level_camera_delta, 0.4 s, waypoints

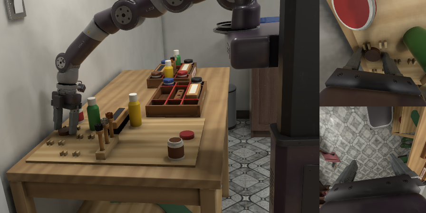R 575 126 1257, 0 100 0, -100 0 9, 94. L -358 455 1147, -16 97 -16, 84 5 -53, 60. Base. Camera 480, -3 33 94, 100 8 0

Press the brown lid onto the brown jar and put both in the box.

R501500500500500500500 L500500501499500500460 B500500500
